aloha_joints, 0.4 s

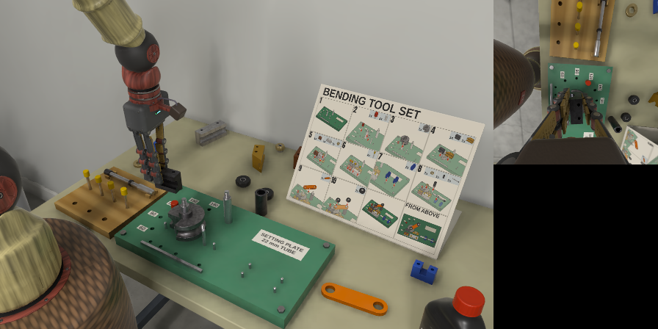R joints -21 -7 35 119 1 31 -93, 385 137 179, 1 1 -100, 92 39 2, 25. Torso joints 274. Base. Camera -3 -655 754, 53 65 -55, 76 -65 -3
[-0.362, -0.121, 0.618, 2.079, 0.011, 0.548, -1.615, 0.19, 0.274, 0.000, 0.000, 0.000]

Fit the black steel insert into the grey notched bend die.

[-0.352, -0.082, 0.708, 2.113, -0.002, 0.395, -1.514, 0.00, 0.274, 0.000, 0.000, 0.000]
